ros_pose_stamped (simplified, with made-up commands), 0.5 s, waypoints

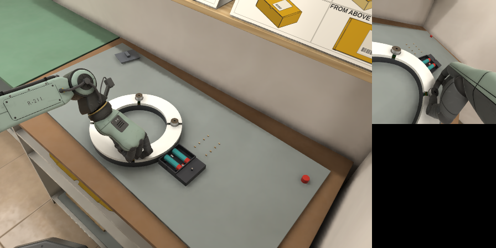R 481 -88 808, 1 0 -100, 28 -96 1, 9, tips 22 36 129, 24 74 130, 8 54 76, -13 52 67. Base. Camera 168 -549 1510, 53 45 -72, 68 -73 5
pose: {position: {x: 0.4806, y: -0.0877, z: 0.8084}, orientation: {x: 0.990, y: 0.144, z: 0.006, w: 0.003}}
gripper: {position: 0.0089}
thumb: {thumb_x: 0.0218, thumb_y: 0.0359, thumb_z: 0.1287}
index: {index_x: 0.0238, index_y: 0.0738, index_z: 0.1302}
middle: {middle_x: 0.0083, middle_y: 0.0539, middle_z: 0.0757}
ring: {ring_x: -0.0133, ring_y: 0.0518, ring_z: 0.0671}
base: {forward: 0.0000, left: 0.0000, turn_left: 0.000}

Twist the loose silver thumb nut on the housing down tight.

pose: {position: {x: 0.4807, y: -0.0849, z: 0.8084}, orientation: {x: 0.980, y: -0.199, z: 0.001, w: 0.001}}
gripper: {position: 0.0000}
thumb: {thumb_x: 0.0233, thumb_y: 0.0454, thumb_z: 0.1249}
index: {index_x: 0.0255, index_y: 0.0646, index_z: 0.1256}
middle: {middle_x: 0.0083, middle_y: 0.0536, middle_z: 0.0764}
ring: {ring_x: -0.0133, ring_y: 0.0519, ring_z: 0.0670}
base: {forward: 0.0002, left: 0.0000, turn_left: -0.001}
